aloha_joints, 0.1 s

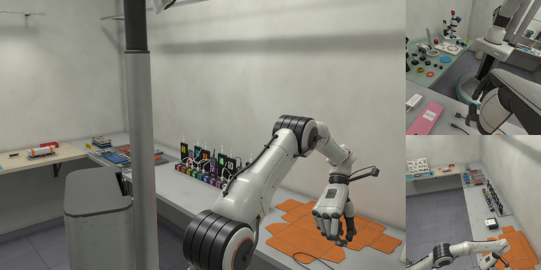R joints -28 55 62 -147 -124 61, 595 188 936, 16 -30 -94, -94 -33 -5, 2, tips 24 50 154, 25 84 157, 9 62 106, -14 57 94, -30 55 85. Torso joints 578. Base. Camera -173 -545 1538, 34 91 -24, 94 -35 -1
[-0.491, 0.964, 1.088, -2.572, -2.163, 1.062, 0.02, 0.024, 0.050, 0.154, 0.025, 0.084, 0.157, 0.009, 0.062, 0.106, -0.014, 0.057, 0.094, -0.030, 0.055, 0.085, 0.578, 0.000, 0.000, 0.000]

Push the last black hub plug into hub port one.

[-0.489, 0.977, 1.086, -2.583, -2.146, 1.052, 0.01, 0.025, 0.049, 0.154, 0.025, 0.084, 0.157, 0.009, 0.062, 0.106, -0.014, 0.057, 0.094, -0.030, 0.056, 0.085, 0.578, 0.000, 0.000, 0.000]
